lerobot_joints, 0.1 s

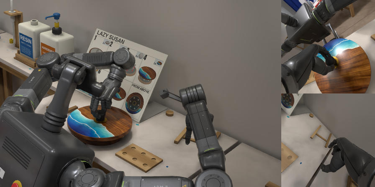R joints 132 55 -75 109 87 -85 37, 572 -208 128, 0 1 -100, 95 32 0, 47, tips 15 4 123, 15 89 124, 6 43 74, -10 40 66, -22 39 60. L joints 131 35 -85 91 141 -115 -100, 464 151 89, 0 -1 -100, 99 15 0, 30, tips 20 -25 124, 24 -72 126, 6 -69 125, -10 -43 56, -22 -42 51. Torso joints 48. Camera -443 -940 890, 64 63 -45, 72 -69 7
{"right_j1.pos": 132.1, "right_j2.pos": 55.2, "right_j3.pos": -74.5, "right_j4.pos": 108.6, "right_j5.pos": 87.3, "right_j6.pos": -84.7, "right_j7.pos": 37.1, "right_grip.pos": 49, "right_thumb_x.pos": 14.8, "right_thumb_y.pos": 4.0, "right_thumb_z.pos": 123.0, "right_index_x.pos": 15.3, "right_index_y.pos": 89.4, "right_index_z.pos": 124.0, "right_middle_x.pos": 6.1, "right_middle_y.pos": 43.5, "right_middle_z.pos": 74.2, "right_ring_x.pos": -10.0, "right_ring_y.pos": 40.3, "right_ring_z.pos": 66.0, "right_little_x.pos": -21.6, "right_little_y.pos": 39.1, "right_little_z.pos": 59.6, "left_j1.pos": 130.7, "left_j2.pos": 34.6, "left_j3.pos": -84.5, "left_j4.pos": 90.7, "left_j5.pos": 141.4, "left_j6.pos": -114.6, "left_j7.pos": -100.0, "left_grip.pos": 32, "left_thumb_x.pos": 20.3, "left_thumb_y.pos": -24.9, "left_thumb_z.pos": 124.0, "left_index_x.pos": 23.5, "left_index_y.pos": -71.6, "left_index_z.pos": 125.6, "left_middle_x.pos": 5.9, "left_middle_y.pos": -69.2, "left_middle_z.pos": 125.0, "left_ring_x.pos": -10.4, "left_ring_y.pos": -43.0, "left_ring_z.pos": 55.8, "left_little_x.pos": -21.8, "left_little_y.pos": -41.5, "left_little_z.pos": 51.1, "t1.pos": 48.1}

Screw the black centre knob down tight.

{"right_j1.pos": 132.3, "right_j2.pos": 55.1, "right_j3.pos": -74.5, "right_j4.pos": 108.5, "right_j5.pos": 87.4, "right_j6.pos": -84.8, "right_j7.pos": 37.1, "right_grip.pos": 49, "right_thumb_x.pos": 14.3, "right_thumb_y.pos": 3.9, "right_thumb_z.pos": 123.3, "right_index_x.pos": 15.2, "right_index_y.pos": 89.6, "right_index_z.pos": 124.0, "right_middle_x.pos": 6.1, "right_middle_y.pos": 43.2, "right_middle_z.pos": 74.3, "right_ring_x.pos": -10.2, "right_ring_y.pos": 40.5, "right_ring_z.pos": 66.1, "right_little_x.pos": -21.4, "right_little_y.pos": 39.1, "right_little_z.pos": 59.7, "left_j1.pos": 134.4, "left_j2.pos": 33.4, "left_j3.pos": -89.6, "left_j4.pos": 90.3, "left_j5.pos": 142.8, "left_j6.pos": -115.0, "left_j7.pos": -106.4, "left_grip.pos": 16, "left_thumb_x.pos": 11.3, "left_thumb_y.pos": -48.6, "left_thumb_z.pos": 116.1, "left_index_x.pos": 21.9, "left_index_y.pos": -57.5, "left_index_z.pos": 122.2, "left_middle_x.pos": 5.5, "left_middle_y.pos": -57.8, "left_middle_z.pos": 120.7, "left_ring_x.pos": -10.6, "left_ring_y.pos": -43.3, "left_ring_z.pos": 55.6, "left_little_x.pos": -21.4, "left_little_y.pos": -41.5, "left_little_z.pos": 51.1, "t1.pos": 47.3}
